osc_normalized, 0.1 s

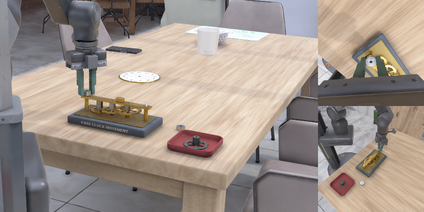R 405 -293 849, 0 0 -100, 27 -96 0, 25. Base. Camera -1093 -39 1301, 90 -29 -31, -29 -95 4

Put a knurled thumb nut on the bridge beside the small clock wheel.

[-0.001, 0.000, -0.005, 0.000, 0.000, -0.307, 0.66, 0.000, 0.000, 0.000]
